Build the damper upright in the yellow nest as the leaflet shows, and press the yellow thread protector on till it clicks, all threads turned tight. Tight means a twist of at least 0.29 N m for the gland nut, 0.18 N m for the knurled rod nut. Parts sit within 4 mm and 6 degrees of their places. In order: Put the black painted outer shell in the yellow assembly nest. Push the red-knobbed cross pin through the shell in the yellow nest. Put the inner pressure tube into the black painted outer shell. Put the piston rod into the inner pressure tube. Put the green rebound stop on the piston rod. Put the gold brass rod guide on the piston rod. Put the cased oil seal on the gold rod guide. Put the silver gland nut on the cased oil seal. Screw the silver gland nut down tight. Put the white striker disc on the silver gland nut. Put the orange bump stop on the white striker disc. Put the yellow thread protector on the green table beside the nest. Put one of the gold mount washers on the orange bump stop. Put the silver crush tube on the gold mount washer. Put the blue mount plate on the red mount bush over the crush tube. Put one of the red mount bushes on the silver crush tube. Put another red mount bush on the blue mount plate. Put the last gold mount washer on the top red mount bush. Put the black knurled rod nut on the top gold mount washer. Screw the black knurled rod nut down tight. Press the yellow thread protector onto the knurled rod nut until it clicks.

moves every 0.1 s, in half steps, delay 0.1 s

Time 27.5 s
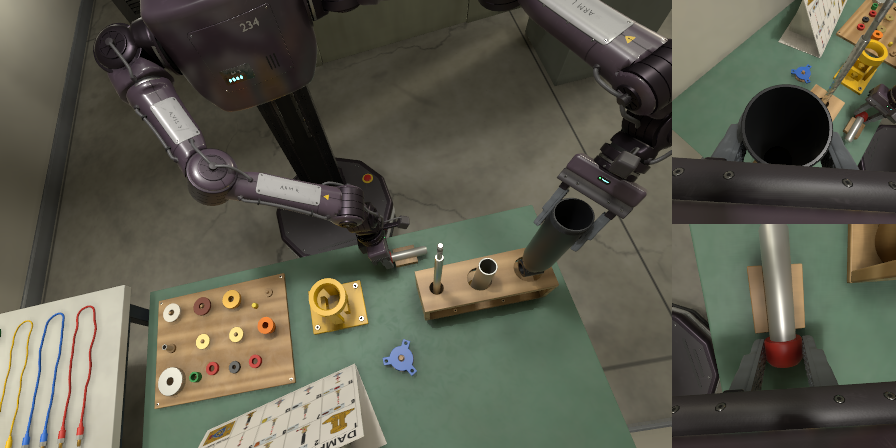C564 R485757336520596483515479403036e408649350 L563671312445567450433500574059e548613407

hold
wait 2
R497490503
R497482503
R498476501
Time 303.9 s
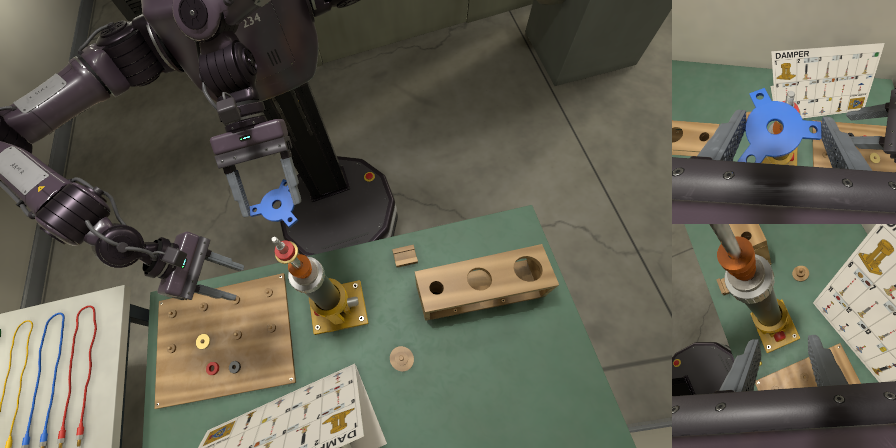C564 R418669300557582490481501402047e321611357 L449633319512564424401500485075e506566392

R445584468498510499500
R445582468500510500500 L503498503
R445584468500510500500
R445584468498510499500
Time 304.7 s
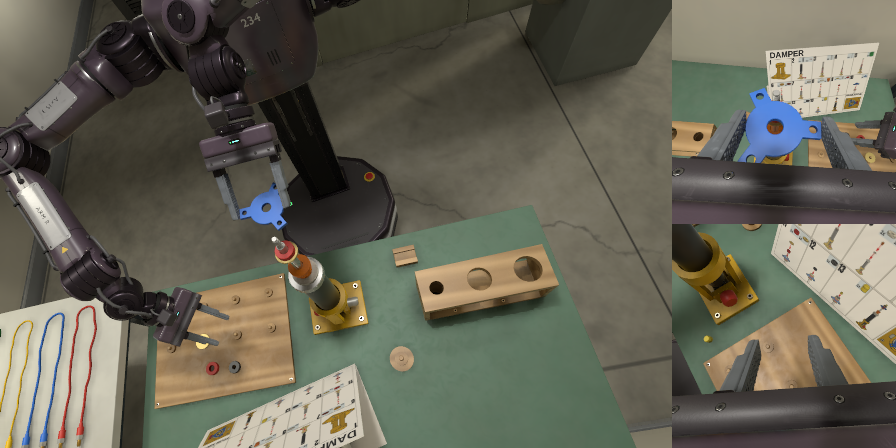C564 R391710284555582481467501406047e319623358 L444633318512564424401500485075e502564392

R443582467500510500500e525534478
R443582467500510500500e529540479
R441580466498510501500e533542478
R441578466498508501500
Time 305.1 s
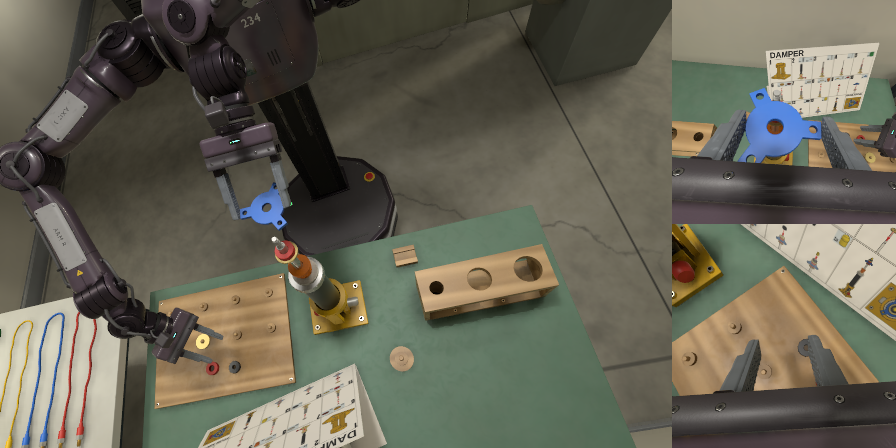C564 R378729276553582478460501408047e323630355 L444633318511564424401500485075e502564392

R443574467500506500500
R456558473500504500500
R468538480
R484516491
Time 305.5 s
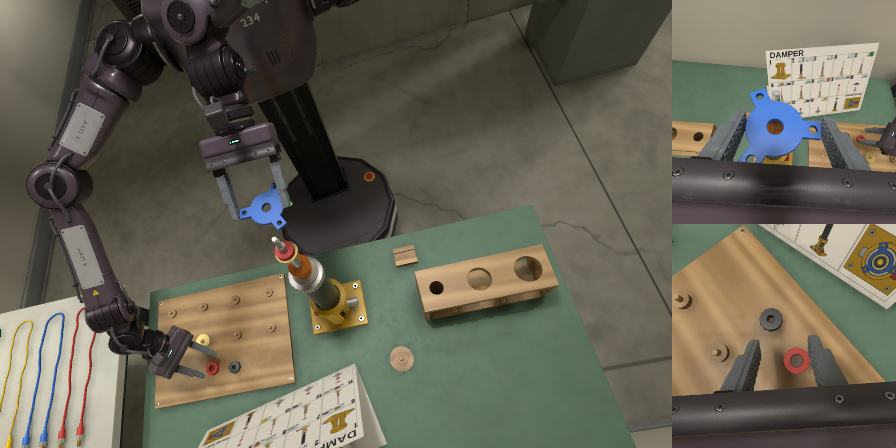C564 R366745269552582476456501410047e332640350 L444633318512564424401500485075e502564392

hold
hold
hold
hold
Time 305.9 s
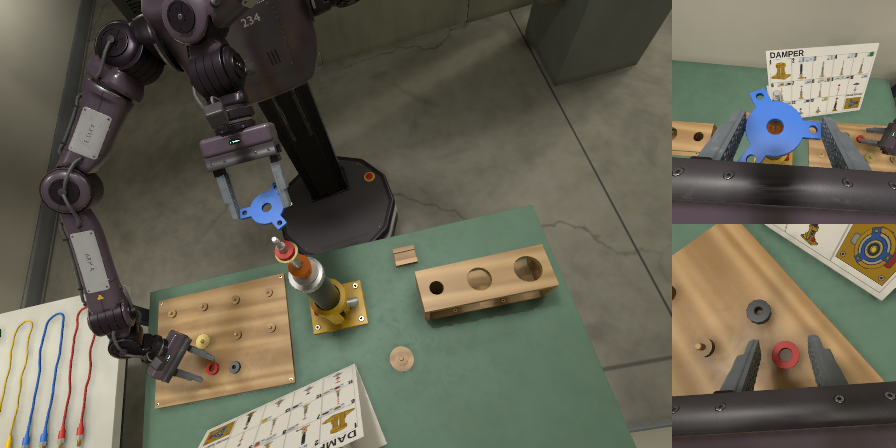C564 R364747267552582475456500410047e335643350 L444633318512564424401500485075e502564392

hold
R503498503 L503498503
R505496504
hold
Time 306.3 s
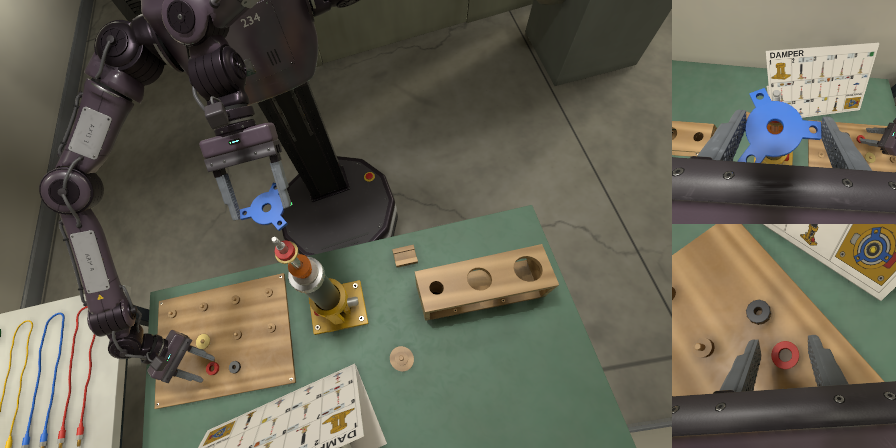C564 R364748267552582475456500410047e335643350 L444633318512564424401500485075e502564392

hold
hold
R499520504 L506500485e493498502
R499542504 L510502465e487494502
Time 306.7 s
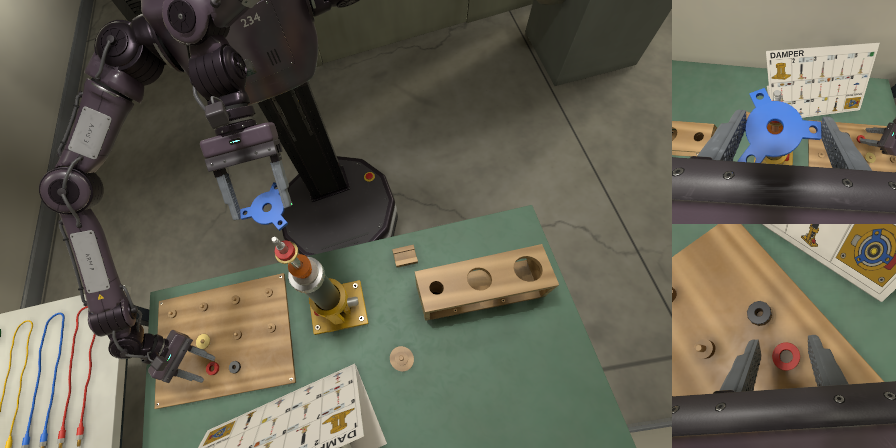C564 R364748267552582475456500410047e335643350 L445633318511564424401500485075e502564392

R503542503 L511502453e490502493
R504528501 L511502453e494510484
R501512504 L509506469e496512484
L504510487
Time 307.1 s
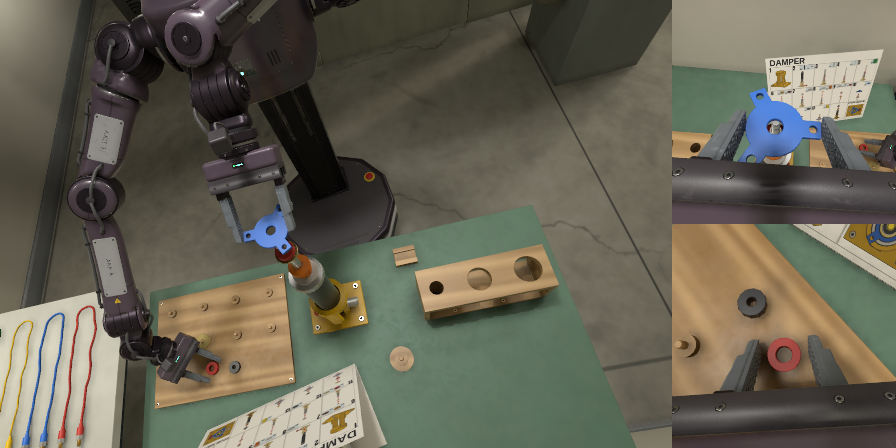C564 R364757267552582475456501410047e342651349 L447634307512564424401500485075e501564392

L501518498
R501496504 L501522502
L503528503
L503528503
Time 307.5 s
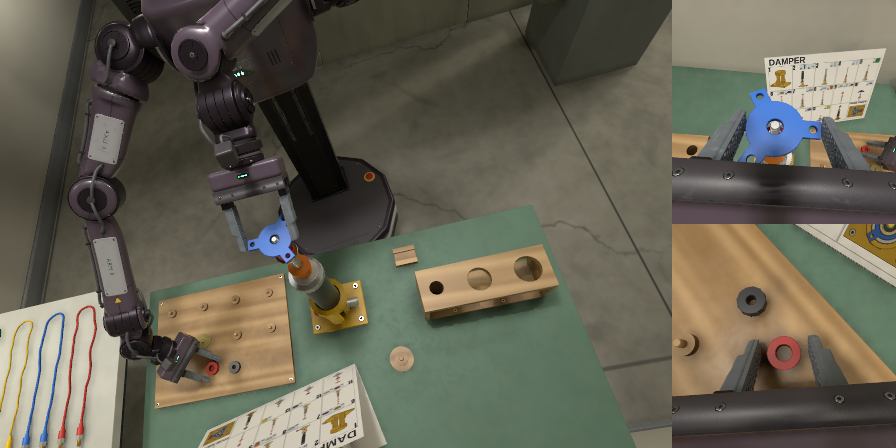C564 R364757267552582475456500410047e343652349 L447638306512564424401500485075e500566389

L501518502
hold
hold
R501494504498502499460
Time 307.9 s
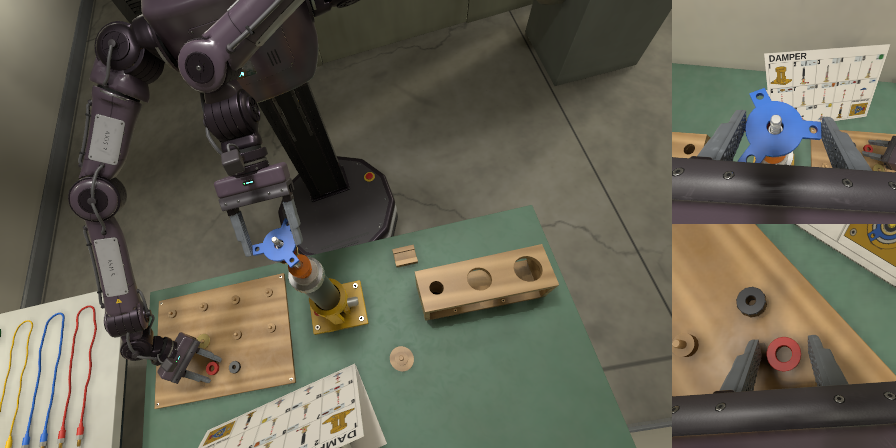C564 R364757267552582475456500410047e343652349 L447642306512564424401500485075e500567388

R503494505500502500460
R503496505500500500460
R501496504500500500460
R501496504500500500467
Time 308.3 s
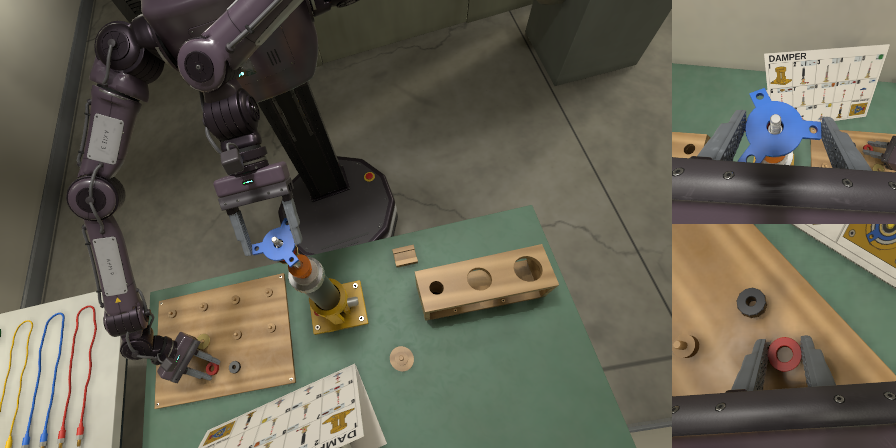C564 R364756267552582474455500411033e342651349 L447642306512564424401500485075e500567388

hold
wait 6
R500496506
hold
hold
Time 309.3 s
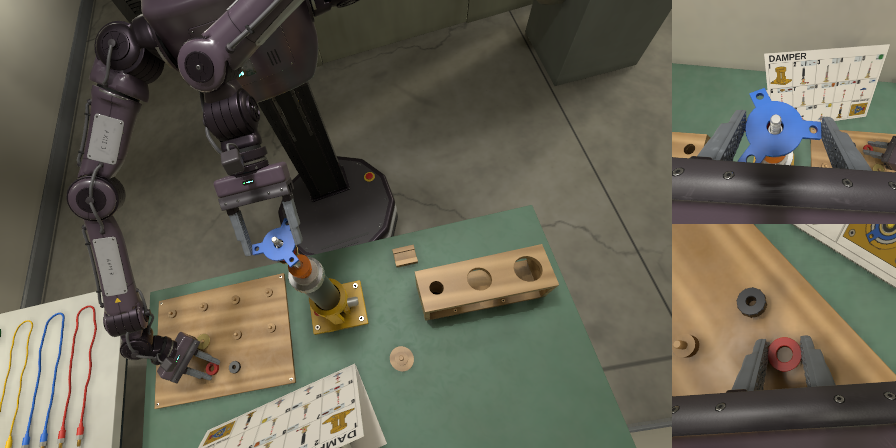C564 R364756267552582474455500411032e342651349 L447642306512564424401500485075e500567388

hold
hold
L501502502
L501504502
L501504504
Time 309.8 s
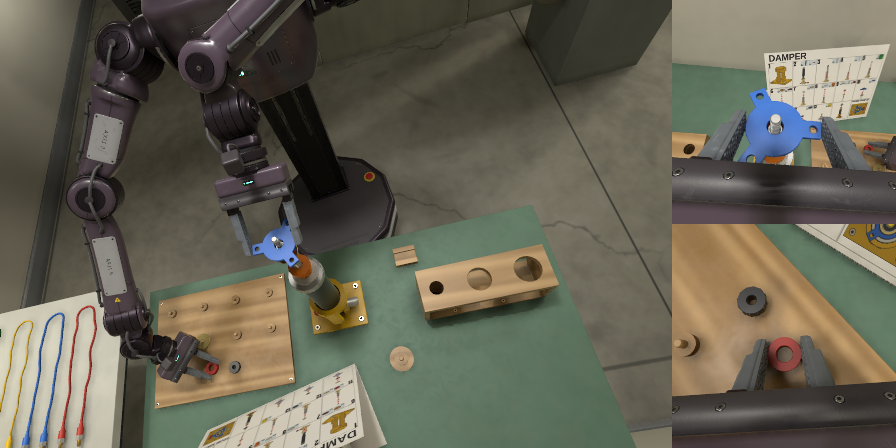C564 R364756267552582474455500411032e342651349 L447643306512564424401500485075e500567387

L501502504
L501502504
L503504503
L503508503
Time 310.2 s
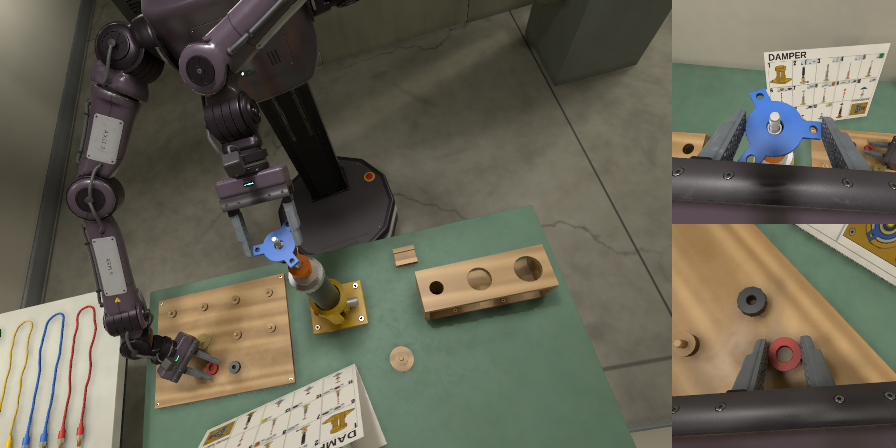C564 R364756267552582474455500411032e342651349 L447644306512564424401500485075e500568387

L501508502
L501508502
L501508502
L503508505
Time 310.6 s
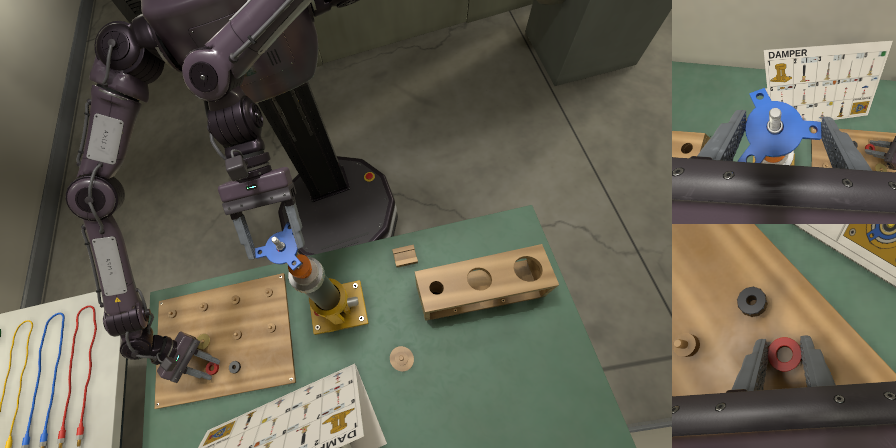C564 R364756267552582474455500411032e342651349 L447646305512564424401500485075e499569386

L503506505500500500520
hold
hold
hold
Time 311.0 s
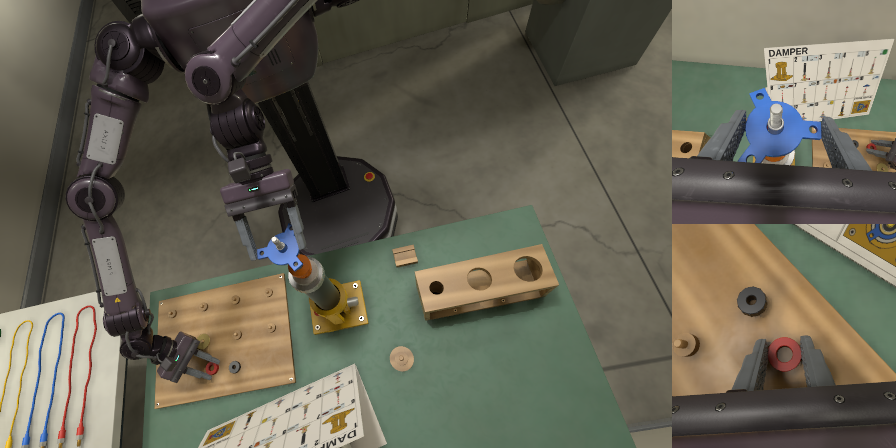C564 R364756267552582474455500411032e342651349 L447647306512564424401500485081e499569385

hold
L501500502
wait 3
R501474502 L497496532
R501448502 L493496560e494486513
